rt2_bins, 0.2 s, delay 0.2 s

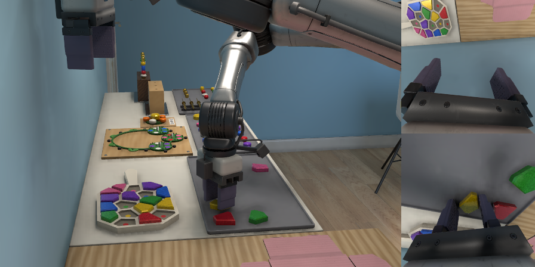R 436 -105 874, 0 0 -100, -66 75 0, 41. L 614 120 1211, 0 0 -100, 0 100 0, 94. Base. Camera 333 907 1345, 13 -94 -31, -99 -14 0

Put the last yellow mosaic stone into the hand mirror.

0 128 128 128 128 128 129 177 128 128 128 128 128 128 0 128 128 128
